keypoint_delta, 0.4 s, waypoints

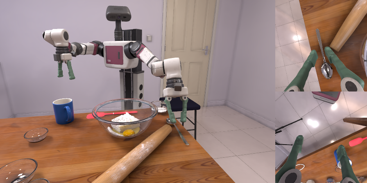R -394 160 860, 0 100 0, 82 0 -57, 100. L 155 273 559, 7 91 -40, -99 0 -17, 23. Camera 328, 0 28 96, 100 0 0

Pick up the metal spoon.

R500500500 L501541491500501501500501501
